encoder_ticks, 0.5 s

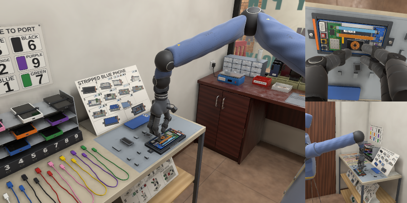R joints 114 23 -116 104 -68 16 72, 745 -48 55, 0 1 -100, -15 99 1, 21, tips 0 -22 175, 15 21 177, -15 21 178. Torso joints 570. Base. Camera 84 557 636, 69 -58 -42, -65 -76 -1
3340,2304,723,3237,1277,2235,2866,21,0,-22,175,15,21,177,-15,21,178,570,0,0,2048

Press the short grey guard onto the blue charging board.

3365,2269,676,3198,1318,2269,2491,20,0,-22,177,15,21,178,-15,21,178,570,0,0,2048
